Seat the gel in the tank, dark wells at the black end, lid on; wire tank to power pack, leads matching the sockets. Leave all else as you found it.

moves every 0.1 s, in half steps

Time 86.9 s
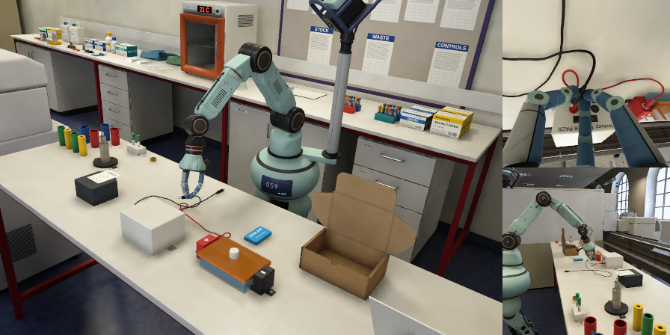C525 R457682576496595468555475420005t500479646i504501647m494501647e508567645

R538540423499448499500
R527534434499460499500
R510526446499472499500t500517492
R493518461499486499500t500515493i478489483m524489482
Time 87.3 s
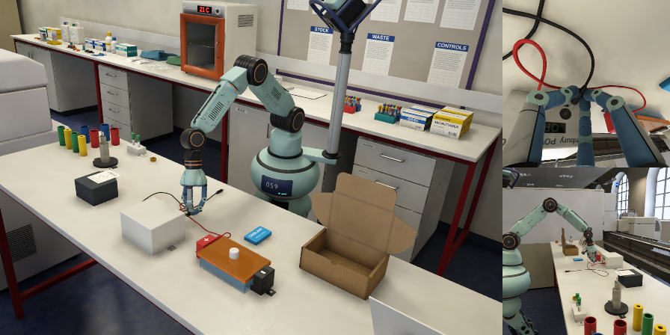C525 R461689563506595468574474438005t500479645i504501647m494501647e504577636

R485512472t500512495i481491487m520491486
R488506486
R496502496
R497498500499500501500
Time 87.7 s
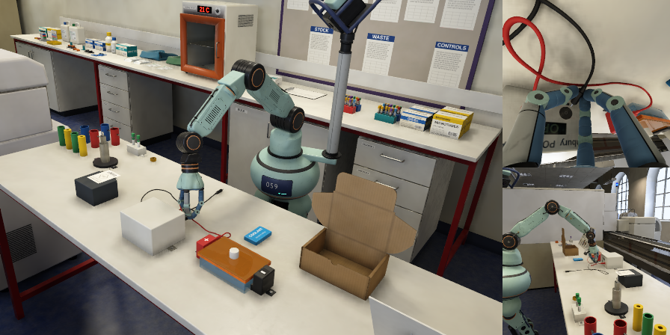C525 R459690560507594468574474438005t500479646i504501647m494501647e502581633

hold
R500500500
hold
hold
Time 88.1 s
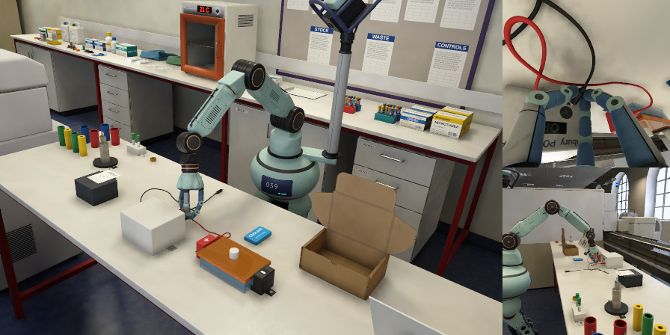C525 R459690560506594468574474438005t500479646i504501647m494501647e503581633

hold
R491500492500498500500
R484500482499496501500
R484502482
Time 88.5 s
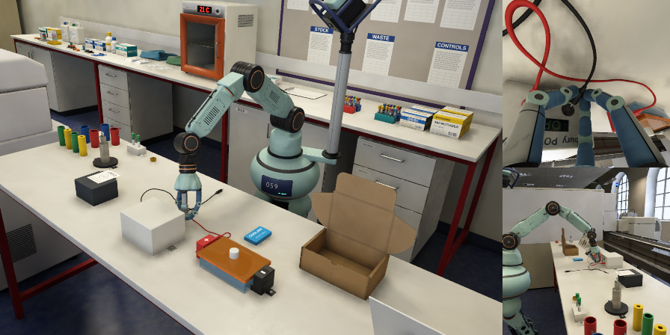C525 R457690557506594467576474440005t500479646i504501647m494501647e502583632

R488500486
R493498490
R494500492
hold
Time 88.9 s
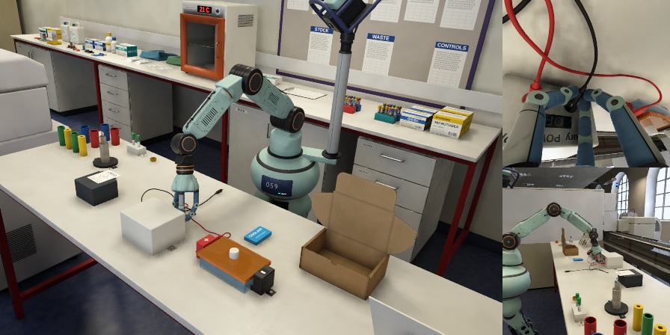C525 R455690555506594467575474440005t500479646i504501647m494501647e500585631

hold
hold
hold
Rt500518492i475487480m527487479
R497500497t500520490i472485477m530486476
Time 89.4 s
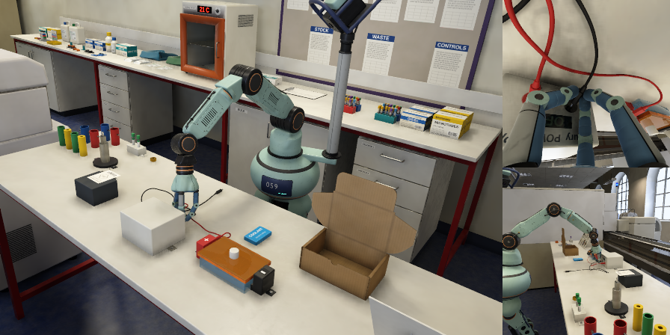C525 R455690555506594467575474440005t500479646i504501647m494501647e500585631

R496500496i472485476m530485475
R494500494t500520490
R494500492t500523488i469484472m533484471
Rt500526485i466482467m535482466
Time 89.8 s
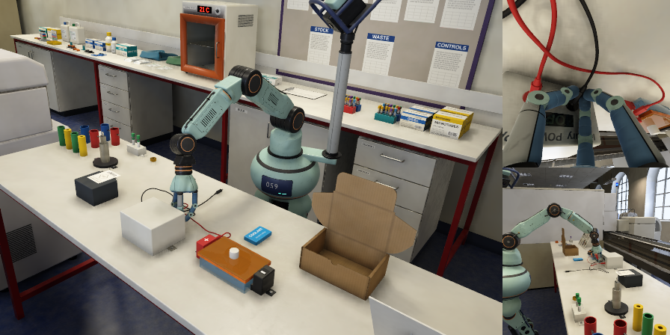C525 R454690554506594467575474440004t500479646i504501647m495501647e500586631

Rt500528483i464481463m538481462
hold
hold
Rt500492500i495498496m506499496
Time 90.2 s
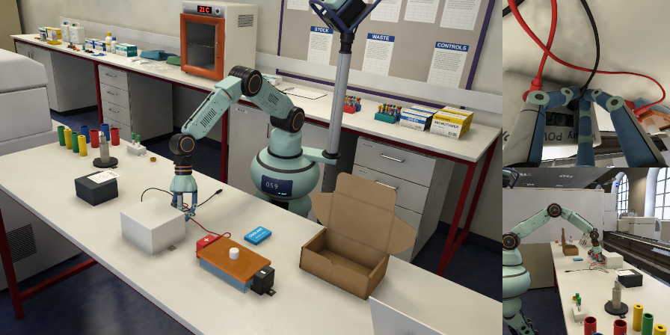C525 R454690554506594467575474440004t500480645i504501647m495501647e500586630

Rt500484500i503503500m498503500
Rt500485499
Rt500487499m498506499
Rt500500501m496507499
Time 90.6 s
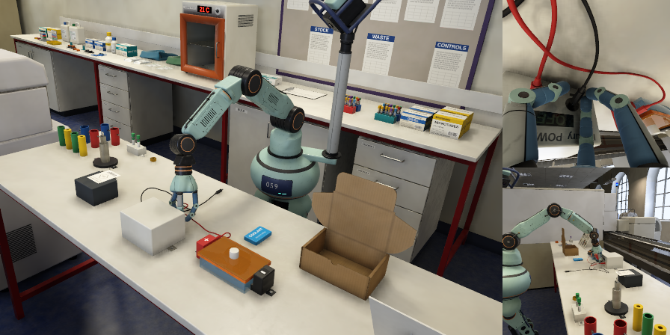C525 R454690554506594467575474440019t500463644i508504647m495504646e500586631

Rt500506501m495507499
Rm493506501
Rt500505500m491503503
Rt500502500m489499505
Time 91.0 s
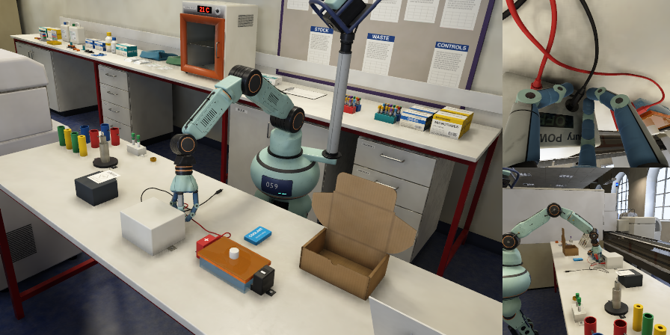C525 R455690555506594466576474440017t500470645i508504647m494508645e500586631

Rm491493504
Rm493489502
Rm495488501
Rt500502502i496498500m506498499
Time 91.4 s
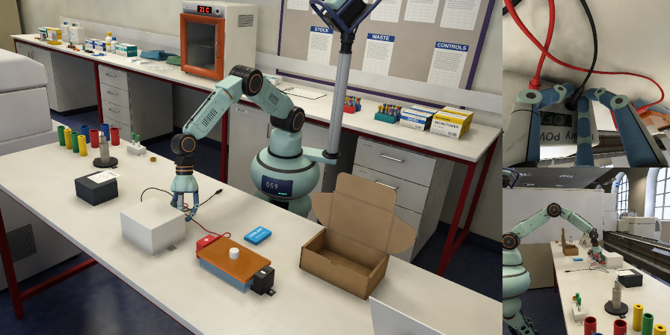C525 R455690554506594466576474440016t500471645i507504647m490500648e500586631

R494502497497502503500
R497504500492504506500t500503501
R501504501489506509500t500506500
R501502501488506510500t500506500
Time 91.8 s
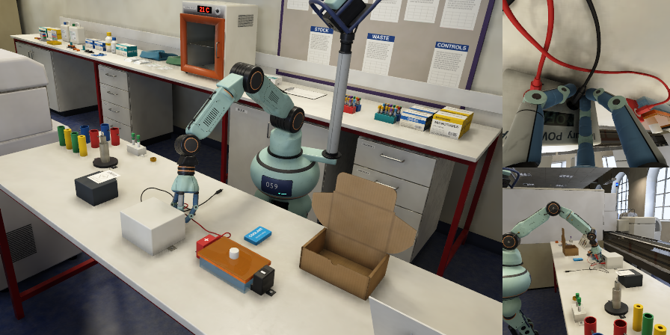C525 R454691554499592460576474440010t500475647i507504648m494502648e501583632

R503502500488506510500t500506500
R503504500486506512500t500513494i480489487m520490487
R501504501488504510500t500526485i466481469m534482469
R501502501490504507500t500534476i458476451m542477451
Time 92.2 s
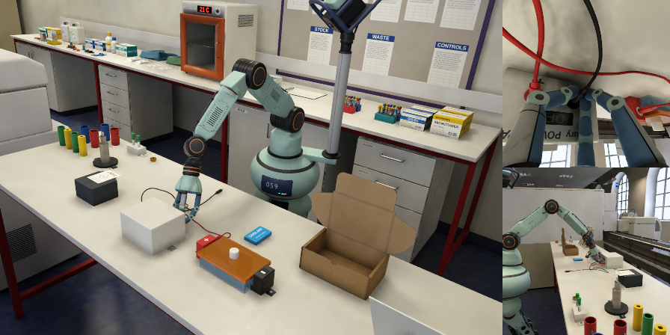C525 R454691554491587452575474439005t500479646i505502647m495502647e504580633

Rt500533478
Rt500533478m542477451
Rt500532479m542477452
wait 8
R500500500
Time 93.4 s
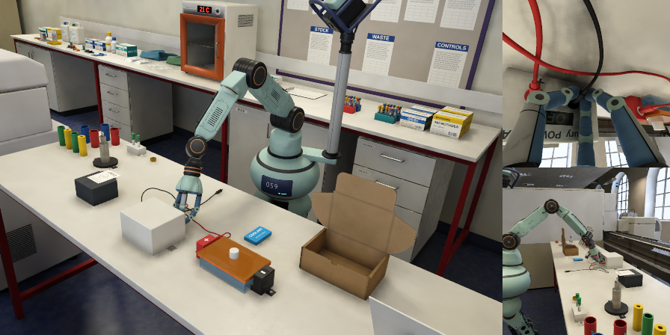C525 R454691554490586451575474439004t500480645i504502647m495502647e504579634

R499498499
R497496497
R496496493
R491498489
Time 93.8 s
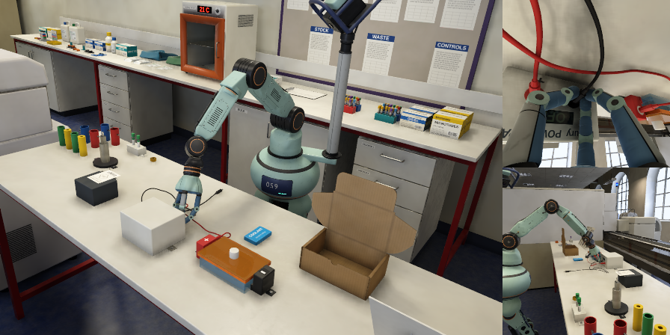C525 R454691553490587451575474439004t500480645i505502647m496501647e504580633

R488498486499500501500
R486498486
R484498482
R483498481
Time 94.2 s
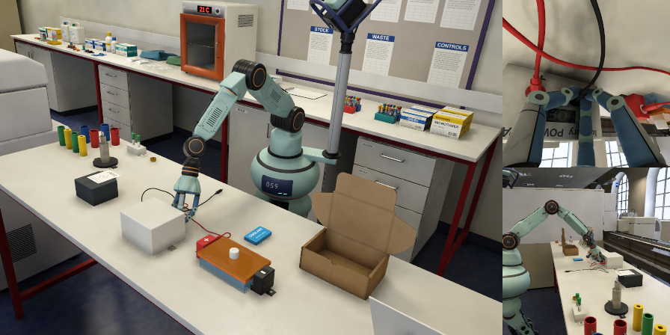C525 R453691552490587451575474439004t500480645i505502647m496501647e503581633

R487502485
hold
hold
R494500492
R499500499
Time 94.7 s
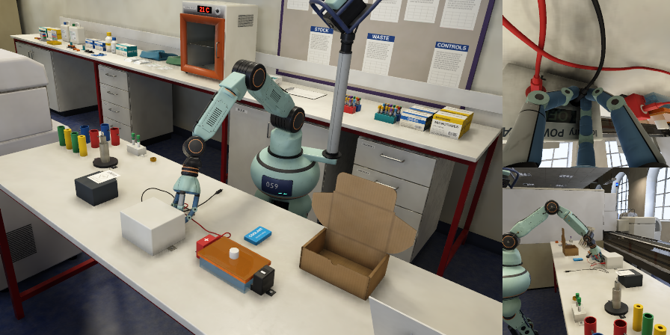C525 R453691552490587451575474439004t500480645i506502647m497501647e503581633

R500502500
hold
hold
Rt500516491i470484472m530484472
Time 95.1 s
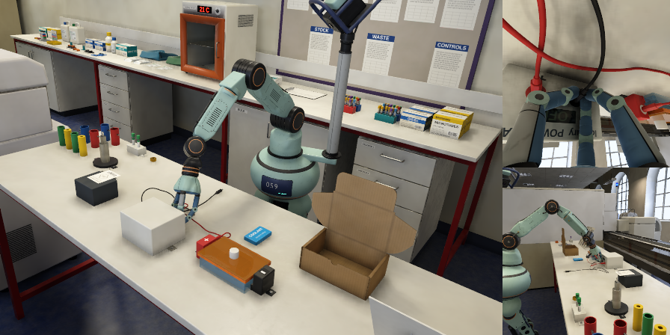C525 R453691552490586451575474439004t500480645i505502647m496502647e503580633

Rt500481499i502502499m497502499
Rt500482498
Rt500482498i501503500m498503500
Rt500493501
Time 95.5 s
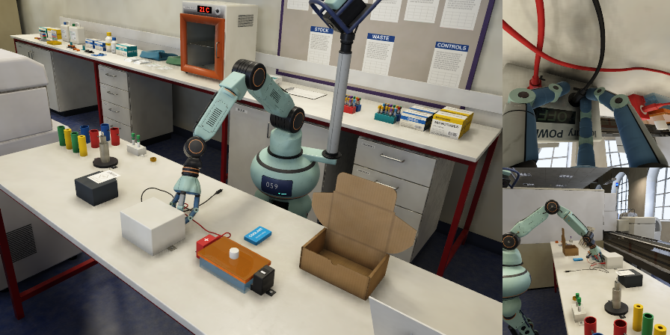C525 R453691552490586451575474439019t500462643i508503647m494503646e503580633

Rt500503502m498502501
Rt500507502
Rt500507501m497502501
hold
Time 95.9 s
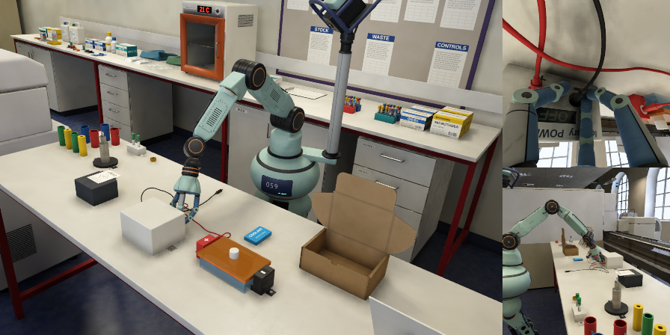C525 R453691552490586450575474439017t500466645i508504647m494504646e503580633

Rm496501502
hold
hold
R504484507m496500501
R509466517
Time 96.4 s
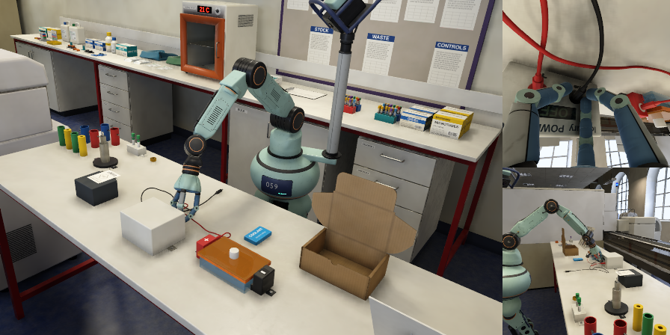C525 R453688553489586450575474439018t500468645i507504647m490504648e504579634

R515456531501502499500m499499500
R519454541500508497500t500499501m502500499
R518466545501526490500m503500499
R517484546504544484500t500499501m503500499
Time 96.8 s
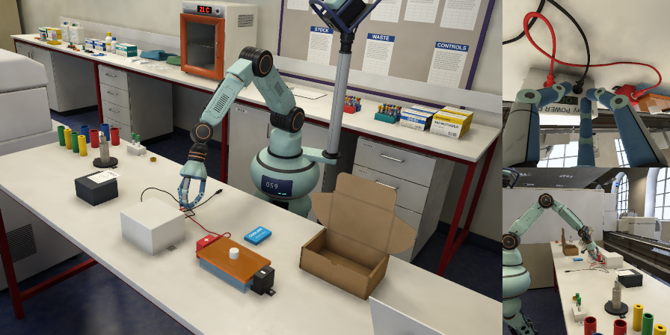C525 R457680561487587452568472432018t500467646i507504647m491504647e509570641

R517498543505554480500t500499500
R515504542505560477500t500499500
R514506544501564476500
R514506546499566477500
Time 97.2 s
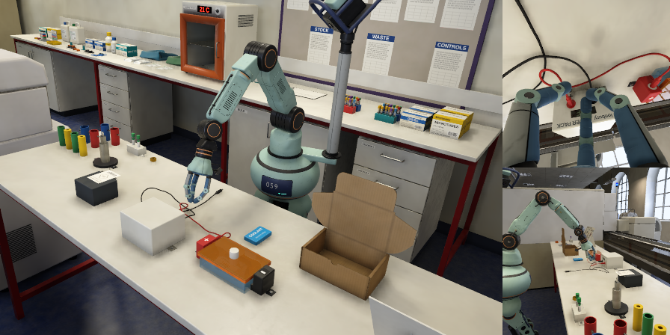C525 R460681572481590461521465409018t500466646i507504647m492504647e513565644

R514504546498566476500
R515504548495566476500
R514504549492568479500
R514504549491568480500
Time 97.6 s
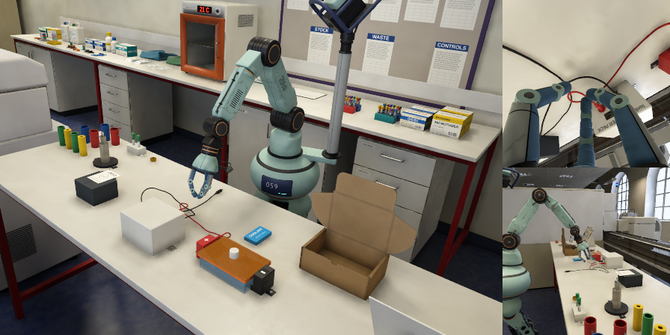C525 R463682583478592468468462413018t500466646i507504647m492504647e517561648

R512504548492566479500
R512506545495566479500
R514506544499564477500
R512504542501562476500
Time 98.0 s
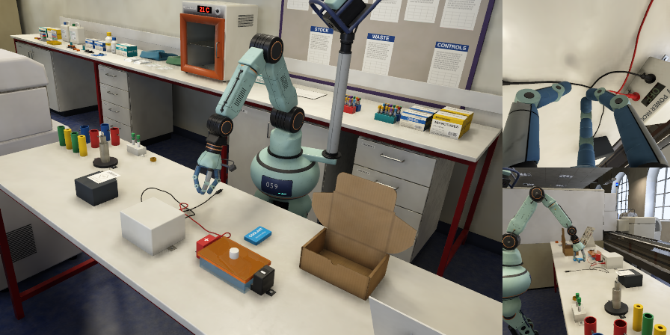C525 R466683594479595476426469441018t500466646i507504647m492504647e519559651

R512502542504560476500
R511504541505558474500
R511504541506558476500
R509504539508558480500
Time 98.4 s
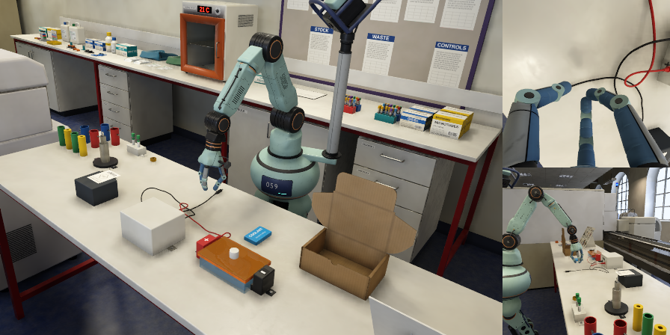C525 R469683603488598487403485479018t500466646i507504647m492504647e518558653

R512504539511560483500
R512504539512560484500
R511504538514558486500
R509504539517558488500
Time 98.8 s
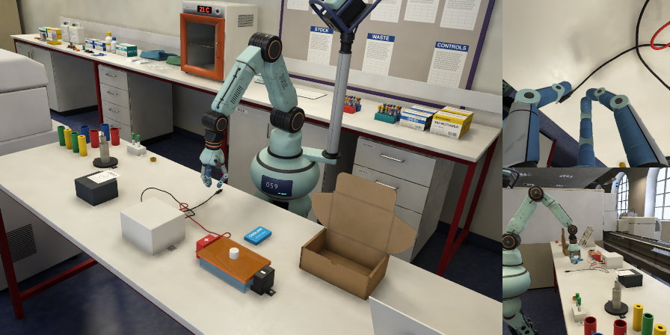C525 R472684612496600501403496523018t500466646i507504647m492504647e517558653

R511504538518560490500
R509506537517558491500
R511516532513546493500
R512528531508532494500
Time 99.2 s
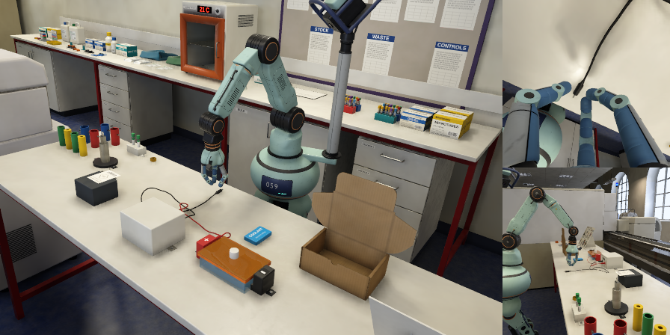C525 R474687620505599511419497558018t500466646i507504647m492504647e515560652

R512532522506516497500
R509530514
R506520506
hold
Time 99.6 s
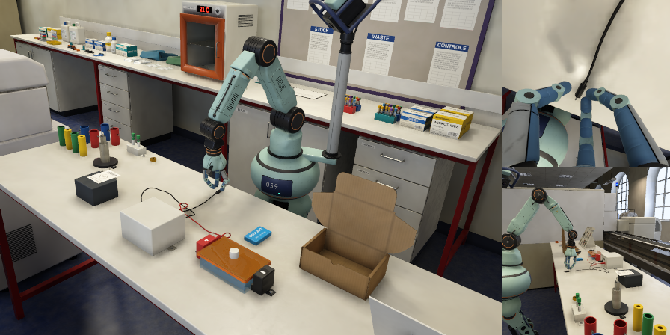C525 R476692623506599513421497562018t500466646i507504647m492504647e513562651

hold
hold
R497508506500494500500
R496516510500490500500
R497520509500492500500
